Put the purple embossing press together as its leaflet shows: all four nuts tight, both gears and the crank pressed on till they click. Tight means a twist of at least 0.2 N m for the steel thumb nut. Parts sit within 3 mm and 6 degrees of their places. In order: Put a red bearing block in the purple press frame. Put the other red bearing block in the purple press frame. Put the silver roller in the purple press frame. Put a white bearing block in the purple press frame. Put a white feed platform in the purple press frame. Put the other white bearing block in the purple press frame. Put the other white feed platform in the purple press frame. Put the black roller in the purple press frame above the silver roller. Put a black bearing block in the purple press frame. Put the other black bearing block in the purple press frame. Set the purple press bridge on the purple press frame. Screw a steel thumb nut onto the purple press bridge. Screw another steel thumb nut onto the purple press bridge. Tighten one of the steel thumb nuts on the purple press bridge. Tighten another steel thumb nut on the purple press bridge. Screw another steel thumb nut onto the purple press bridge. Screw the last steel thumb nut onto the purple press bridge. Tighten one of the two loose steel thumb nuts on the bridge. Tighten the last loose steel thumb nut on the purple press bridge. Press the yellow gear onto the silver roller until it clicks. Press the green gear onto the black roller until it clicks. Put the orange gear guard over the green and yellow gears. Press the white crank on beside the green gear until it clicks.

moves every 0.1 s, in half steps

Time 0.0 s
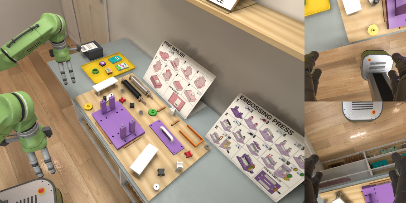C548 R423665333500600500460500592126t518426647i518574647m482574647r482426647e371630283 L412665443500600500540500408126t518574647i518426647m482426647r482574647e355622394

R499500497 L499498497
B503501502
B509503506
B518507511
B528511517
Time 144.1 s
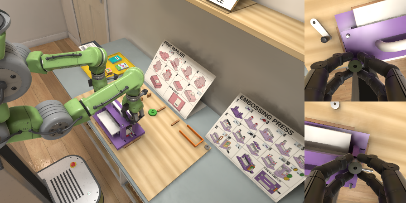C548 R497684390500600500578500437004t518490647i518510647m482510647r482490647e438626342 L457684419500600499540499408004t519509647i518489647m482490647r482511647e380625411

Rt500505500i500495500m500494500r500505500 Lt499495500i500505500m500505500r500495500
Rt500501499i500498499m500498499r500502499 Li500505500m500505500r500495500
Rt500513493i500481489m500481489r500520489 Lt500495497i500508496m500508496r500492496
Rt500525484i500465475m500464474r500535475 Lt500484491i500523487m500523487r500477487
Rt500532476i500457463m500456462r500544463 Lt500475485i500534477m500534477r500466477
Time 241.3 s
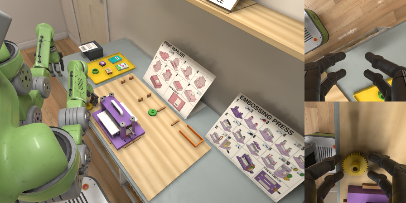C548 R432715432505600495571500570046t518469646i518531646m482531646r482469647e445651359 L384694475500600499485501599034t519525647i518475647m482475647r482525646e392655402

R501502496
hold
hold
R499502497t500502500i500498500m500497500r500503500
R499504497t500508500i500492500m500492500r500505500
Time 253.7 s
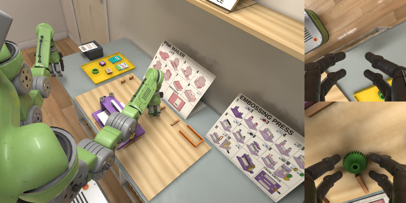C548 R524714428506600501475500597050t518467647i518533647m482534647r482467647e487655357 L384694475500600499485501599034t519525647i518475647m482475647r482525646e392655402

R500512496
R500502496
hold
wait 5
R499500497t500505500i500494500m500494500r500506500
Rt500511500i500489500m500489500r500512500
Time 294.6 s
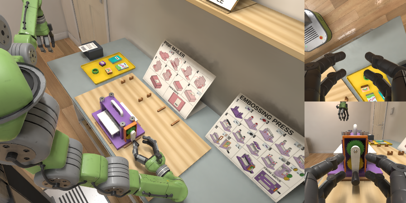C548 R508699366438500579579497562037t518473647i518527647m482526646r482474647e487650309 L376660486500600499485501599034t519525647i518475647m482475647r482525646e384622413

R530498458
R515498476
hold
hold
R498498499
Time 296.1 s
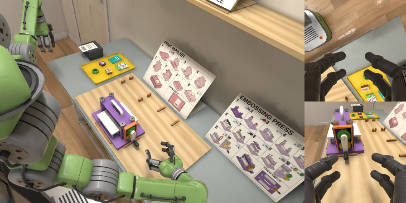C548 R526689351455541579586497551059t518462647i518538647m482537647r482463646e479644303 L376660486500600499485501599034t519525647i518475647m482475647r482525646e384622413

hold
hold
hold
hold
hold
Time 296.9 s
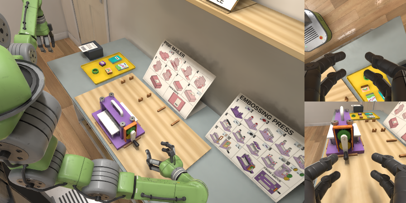C548 R526689351454541579586497551059t518462647i518538647m482537647r482463646e480644303 L376660486500600499485501599034t519525647i518475647m482475647r482525646e384622413

done
